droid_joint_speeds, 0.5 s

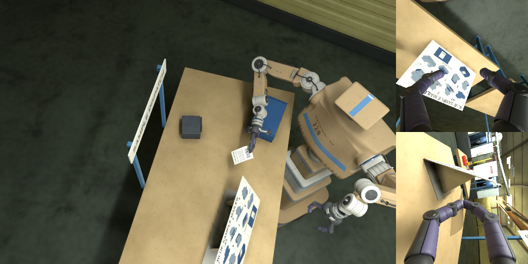R joints 61 64 -100 126 21 -12 74, 436 -135 968, 66 74 -15, 29 -7 95, 0, tips 0 -5 145, 0 6 146. L joints 156 36 -129 95 -76 41 51, 422 313 1151, 26 -9 -96, 3 100 -8, 64, tips 0 40 141, 0 -40 141. Torso joints 458. Base. Camera 1066 305 2525, -24 -38 -89, -89 44 6

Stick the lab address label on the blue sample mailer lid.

[-0.06, -0.64, 0.04, 0.09, -0.01, -0.60, -0.08, 1.00, 0.000, 0.000, 0.000, 0.000, 0.000, 0.000, 0.00, 0.00, 0.00, 0.00, 0.00, 0.00, 0.00, 0.49, 0.000, 0.000, 0.000, 0.000, 0.000, 0.000, -0.001, 0.000, 0.000, 0.000]
